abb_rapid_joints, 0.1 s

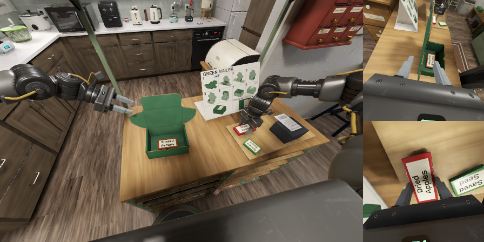R joints 100 58 -124 97 -64 2 32, 500 -467 871, 0 0 -100, -99 -12 0, 56. L joints 104 44 -109 99 -27 35 -108, 576 126 1084, -3 -82 -58, -100 4 0, 51. Torso joints 754. Base. Head -11 49. Camera 150 -16 1448, 64 -13 -76, -20 -98 0
T_ROB_R: MoveAbsJ [100.0,57.6,-123.7,96.9,-63.8,1.9,31.5], vmax, fine, tool0;
T_ROB_R: g_MoveTo 55.7;
T_ROB_L: MoveAbsJ [103.7,44.2,-109.4,98.7,-26.6,35.1,-107.9], vmax, fine, tool0;
T_ROB_L: g_MoveTo 50.8;
Set_torso [753.7];
Set_base [0.0,0.0,0.0];
Set_head [-11.4,48.7];

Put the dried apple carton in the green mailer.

T_ROB_R: MoveAbsJ [106.2,59.0,-121.8,99.8,-70.5,4.6,32.7], vmax, fine, tool0;
T_ROB_R: g_MoveTo 45.7;
T_ROB_L: MoveAbsJ [103.7,44.3,-109.4,98.8,-26.6,35.1,-107.9], vmax, fine, tool0;
Set_head [-11.3,48.6];
